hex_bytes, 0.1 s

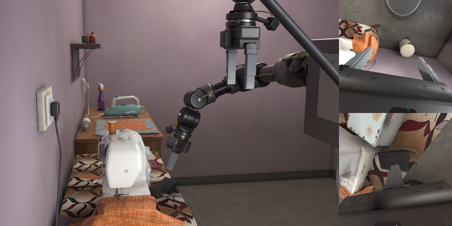R 4 455 1430, -35 93 -12, 55 31 78, 0. L 162 69 863, 0 100 0, 17 0 -99, 110. Camera 1293, 0 16 99, 100 0 0

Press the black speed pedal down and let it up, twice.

800800800800800800FFF800800800800800800000
